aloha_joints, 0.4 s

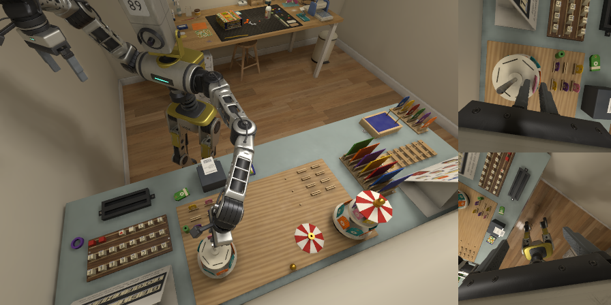R joints 154 1 -130 46 -22 115 -143, 398 -67 565, 0 0 -100, 0 -100 0, 110. L joints 90 53 -83 40 -80 87 -64, 559 483 195, 18 -23 -95, -78 -63 1, 20. Torso joints 468. Base. Camera 682 620 921, -51 -27 -82, -44 90 -2
[1.568, 0.925, -1.444, 0.705, -1.394, 1.520, -1.111, 0.18, 2.691, 0.020, -2.263, 0.811, -0.393, 2.011, -2.494, 1.00, 0.468, 0.000, 0.000, 0.000]

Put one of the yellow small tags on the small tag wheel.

[1.602, 1.102, -1.415, 0.954, -1.379, 1.543, -0.991, 0.18, 2.691, 0.019, -2.263, 0.809, -0.392, 2.012, -2.494, 1.00, 0.468, 0.000, 0.000, 0.000]
